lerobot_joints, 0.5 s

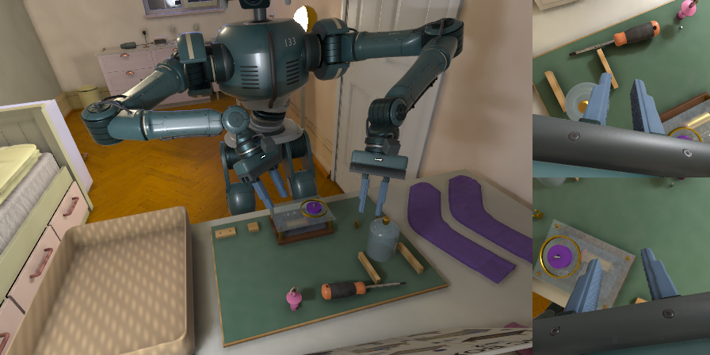R joints 77 44 -89 124 -124 67 48, 433 -76 155, 39 30 -87, 59 -80 -1, 44. L joints 101 38 -115 101 -102 43 34, 547 108 165, 42 -30 -86, -59 -81 0, 23. Torso joints 405. Base. Camera 993 -201 590, -82 15 -55, 23 97 -7
{"right_j1.pos": 76.6, "right_j2.pos": 44.2, "right_j3.pos": -88.7, "right_j4.pos": 124.2, "right_j5.pos": -123.8, "right_j6.pos": 67.5, "right_j7.pos": 48.3, "right_grip.pos": 40, "left_j1.pos": 101.2, "left_j2.pos": 38.2, "left_j3.pos": -115.2, "left_j4.pos": 101.2, "left_j5.pos": -102.3, "left_j6.pos": 43.3, "left_j7.pos": 34.3, "left_grip.pos": 21, "t1.pos": 405.3, "forward.pos": 0.0, "left.pos": 0.0, "turn_left.pos": 0.0}

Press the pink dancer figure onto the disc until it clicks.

{"right_j1.pos": 80.2, "right_j2.pos": 60.9, "right_j3.pos": -84.9, "right_j4.pos": 122.1, "right_j5.pos": -114.2, "right_j6.pos": 66.1, "right_j7.pos": 40.9, "right_grip.pos": 40, "left_j1.pos": 91.9, "left_j2.pos": 18.1, "left_j3.pos": -107.9, "left_j4.pos": 75.7, "left_j5.pos": -87.9, "left_j6.pos": 41.4, "left_j7.pos": 7.0, "left_grip.pos": 21, "t1.pos": 407.0, "forward.pos": 0.0, "left.pos": 0.0, "turn_left.pos": 0.0}
